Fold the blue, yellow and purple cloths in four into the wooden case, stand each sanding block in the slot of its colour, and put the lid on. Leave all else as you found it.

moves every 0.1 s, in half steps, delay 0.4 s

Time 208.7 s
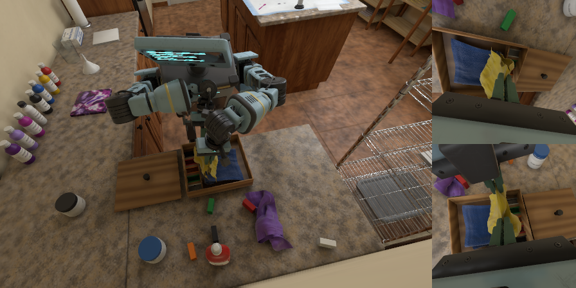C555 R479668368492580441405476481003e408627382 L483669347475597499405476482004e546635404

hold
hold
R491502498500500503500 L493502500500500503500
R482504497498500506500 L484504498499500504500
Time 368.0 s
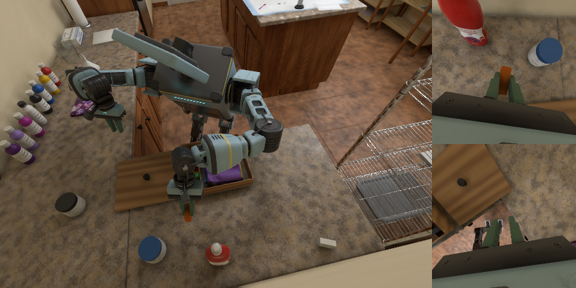C555 R384669390494598484401497515022e332643447 L466682304496588453400500508019e537645360

L496500552501536498500
L496500549500536500500
L497500548500536500500
L496502549502536501500e526504509
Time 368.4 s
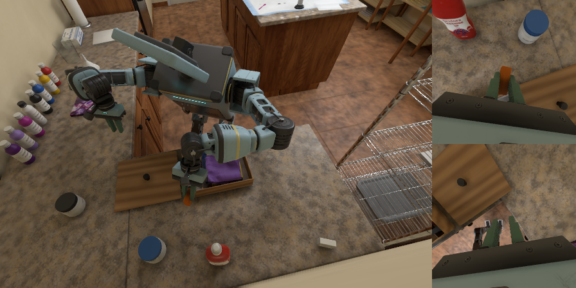C555 R384669390494598484401497515022e332643447 L465680318483588455406500535019e547645362

L496502549502534501500
L496502549500534500500
L498502550500536500500
L499504549500536500500
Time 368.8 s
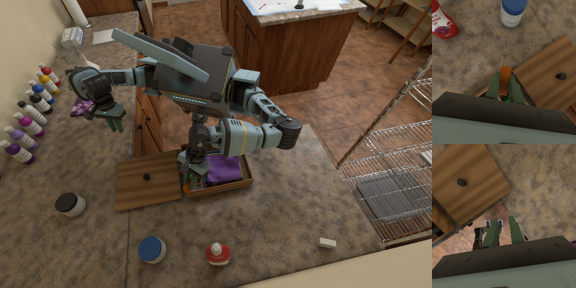C555 R384669390494598484401497515022e332643447 L464680329472588462419500559019e553647364

L496506549500536500500
L495510551501534498500
L494514552502534501500e508508503
L492522554502534501500e510510503
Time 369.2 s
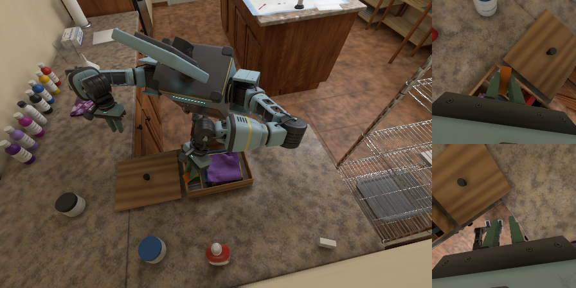C555 R384669390494598484401497515022e332643447 L463681340463588471438500579019e558649366

L493534550500532500500
L495544541500526500500
L498546523500516500500
L498540509
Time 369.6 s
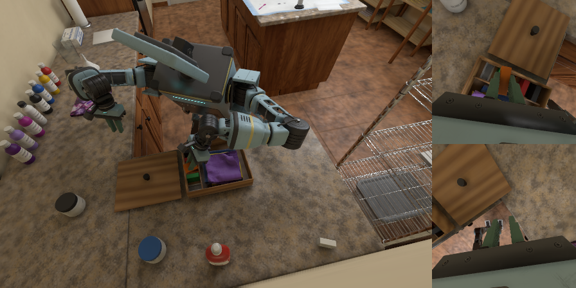C555 R384669390494598484401497515022e332643447 L462683351456588482462500592019e561651366

L500524500
L500508500
hold
hold
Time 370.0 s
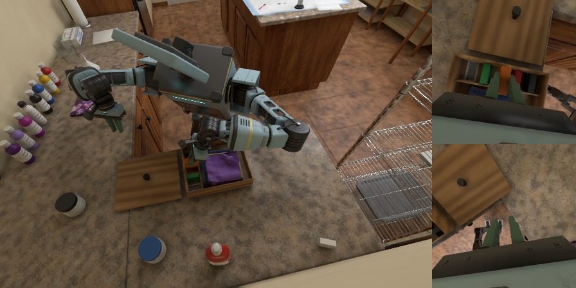C555 R384669390494598484401497515022e332643447 L461693360454588491481500598019e562657366

hold
L497500498
L494500495
L495502494
L496502495
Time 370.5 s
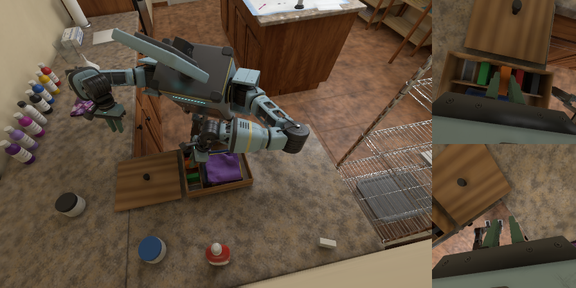C555 R384669390494598484401497515022e332643447 L461695360454588490480500598019e562657366

L497506498
L498510499
L500510500
L500510500
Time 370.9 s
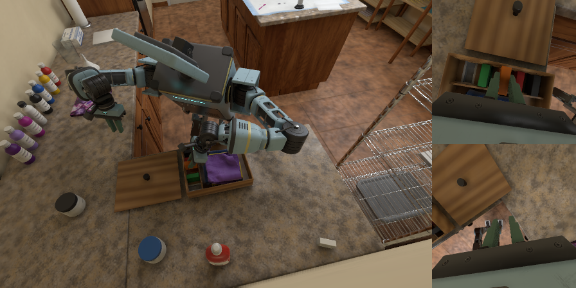C555 R384669390494598484401497515022e332643447 L460695359454588490480500598019e561657365

L500512500
L500512500
L500510500
L500510500
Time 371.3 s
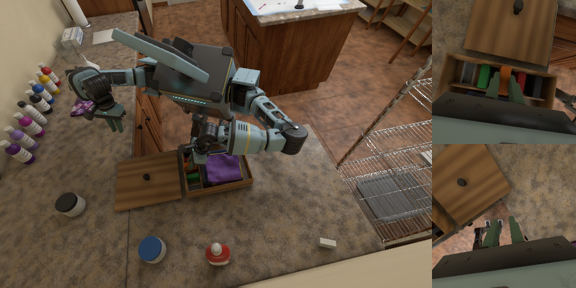C555 R384669390494598484401497515022e332643447 L459697359454588490480500598019e561659365

L500510500
L500510500
L500512500e502496501
L502512501e502500501
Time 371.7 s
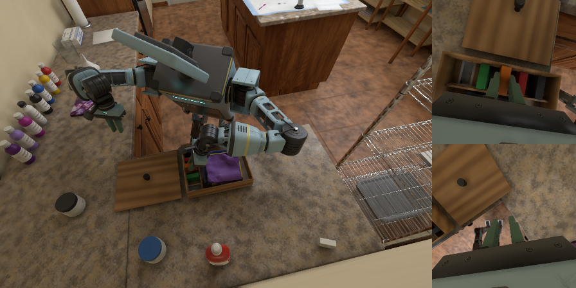C555 R384669390494598484401497515022e332643447 L459700359454588490480500598019e561660365

L502510501e504504501
L500512500
L498510499
L500510500
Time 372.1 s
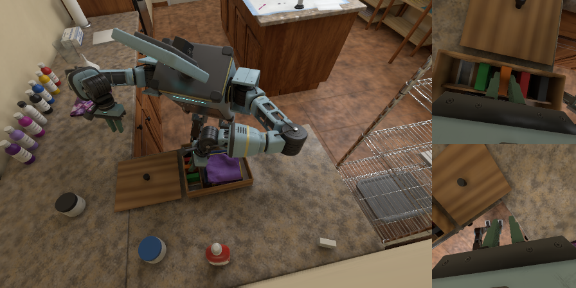C555 R384669390494598484401497515022e332643447 L459702359454588490480500598019e561660365

L500510500
L500512500
L500500500
hold
